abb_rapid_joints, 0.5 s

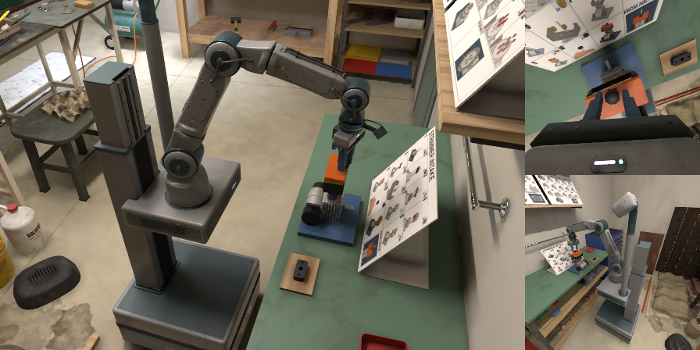R joints -12 19 -9 89 3 73 -160, 559 41 228, 0 0 -100, -32 -95 0, 35. Torso joints 383. Base. Camera 621 -967 987, -23 74 -63, 96 30 0
MoveAbsJ [-11.8,18.7,-9.4,89.0,3.3,72.7,-159.5], vmax, fine, tool0;
g_MoveTo 35.2;
Set_torso [382.5];
Set_base [0.0,0.0,0.0];

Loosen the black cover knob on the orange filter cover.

MoveAbsJ [-20.2,19.4,-20.5,89.2,7.3,72.6,-105.3], vmax, fine, tool0;
